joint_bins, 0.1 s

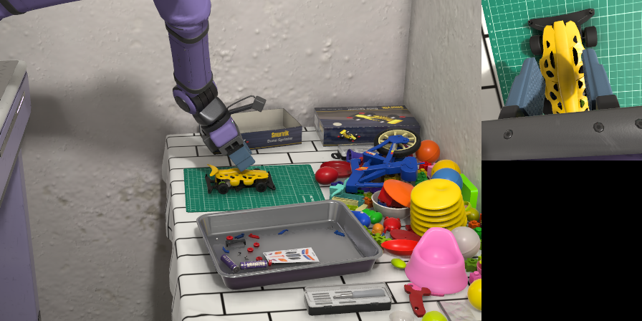R joints 26 71 42 116 39 -45 119, 832 8 69, 55 1 -84, 2 -100 0, 41. Camera 635 -1597 777, 11 91 -40, 99 -12 0

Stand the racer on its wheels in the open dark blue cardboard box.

129 129 129 130 126 125 130 193
